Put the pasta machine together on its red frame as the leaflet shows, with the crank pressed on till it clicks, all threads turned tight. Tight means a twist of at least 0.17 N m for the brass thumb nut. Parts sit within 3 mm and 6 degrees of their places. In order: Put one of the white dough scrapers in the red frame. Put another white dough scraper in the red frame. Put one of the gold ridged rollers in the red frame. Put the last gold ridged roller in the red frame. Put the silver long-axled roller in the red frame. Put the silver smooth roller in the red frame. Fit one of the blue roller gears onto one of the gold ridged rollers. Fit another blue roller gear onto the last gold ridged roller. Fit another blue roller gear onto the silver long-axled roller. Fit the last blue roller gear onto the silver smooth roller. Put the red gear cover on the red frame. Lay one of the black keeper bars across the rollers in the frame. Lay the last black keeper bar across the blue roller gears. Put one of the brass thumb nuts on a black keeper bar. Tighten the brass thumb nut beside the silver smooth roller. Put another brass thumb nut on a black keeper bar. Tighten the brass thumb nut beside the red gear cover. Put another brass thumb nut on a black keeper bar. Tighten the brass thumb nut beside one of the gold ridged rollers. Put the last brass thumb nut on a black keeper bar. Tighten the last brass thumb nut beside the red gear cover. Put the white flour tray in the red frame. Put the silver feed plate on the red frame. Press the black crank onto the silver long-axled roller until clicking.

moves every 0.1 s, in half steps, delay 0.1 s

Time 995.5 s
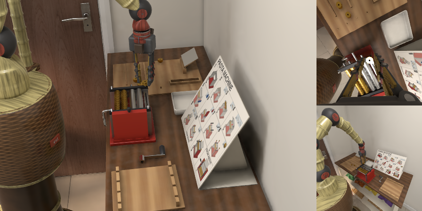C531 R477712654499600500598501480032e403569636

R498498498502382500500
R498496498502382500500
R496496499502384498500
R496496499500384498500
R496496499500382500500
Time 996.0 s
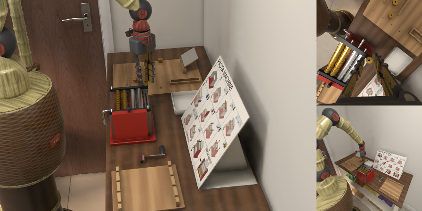C531 R477712654499600500566500575032e404569636

R500496498500382500500
R500498498500384500500
R498498498500384498500
R496496499500384500500
R496496499500384500500
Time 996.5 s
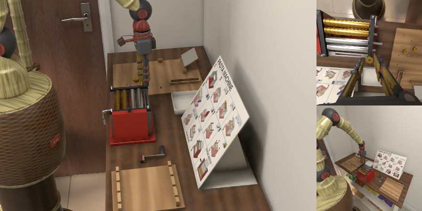C531 R478712653499600500468500595032e404569636

R500496502502382500500
R498496500502382500500
R498496500500384498500
R496496499500384498500
R496496501500382500500
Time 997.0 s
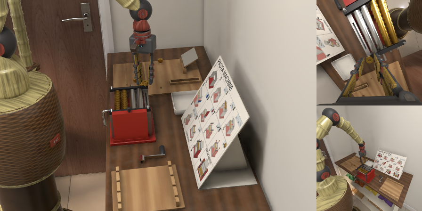C531 R478712654499600500402499520032e404569636

R498496500500382500500
R498498500500384500500
R498498500502384498500
R496496499502384498500
R496496499500384500500
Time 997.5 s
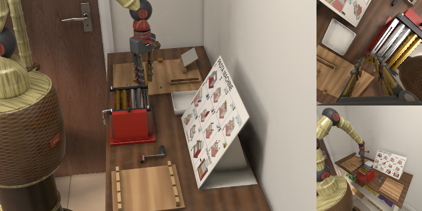C531 R478712654499600500434499425032e404569636

R496496499500382500500
R498498500500408500500
R498496500500452498500
R496496499
Re488526497
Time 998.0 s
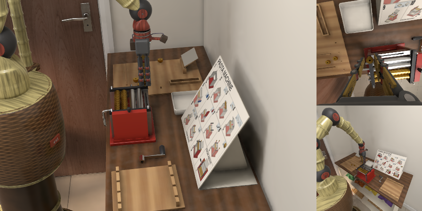C531 R478712654499600500501500400032e404569637

Re491528496
Re494524499
Re498520500
Re500518500
Re500518500
Re500518500
R496496499500500500483
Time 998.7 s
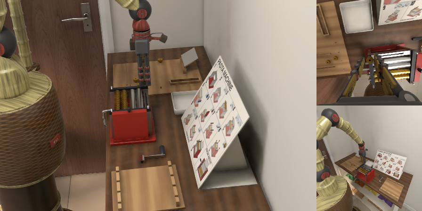C531 R478712654499600500501500400032e403570636

hold
hold
hold
hold
hold
hold
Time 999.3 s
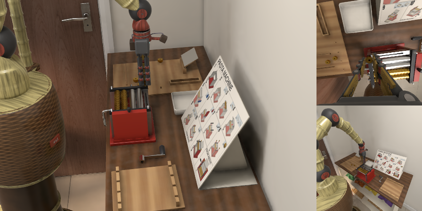C531 R477712654499600500501500400023e403570636

R498496502
R498496502500524500500
R498496502500570500490
R498496502500604500500
R498496502500616500500
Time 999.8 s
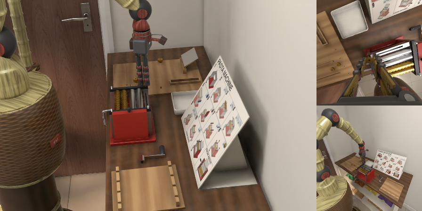C531 R477712654499600499470499404022e403570636

R500496500500618500500
R500496500500618500500
R500496500500618500500
R500496500500618500500
R498496500500618500500
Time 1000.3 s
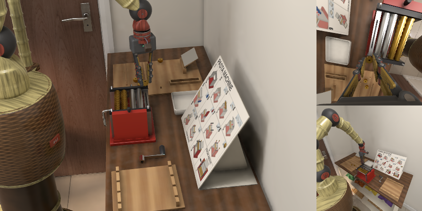C531 R477712654499600500403499477022e403570636

R498496500500618500500
R498496500500618500500
R498496500500618500500
R498496500500618500500
R498496500500616500500
